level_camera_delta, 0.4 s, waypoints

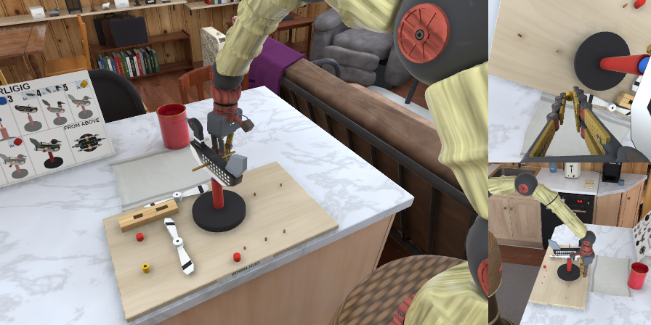R -72 604 777, -8 99 -7, -62 -11 -77, 14. Base. Camera 692, -1 60 80, 100 2 0

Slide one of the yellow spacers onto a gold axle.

R544449486458506541486 B500500500
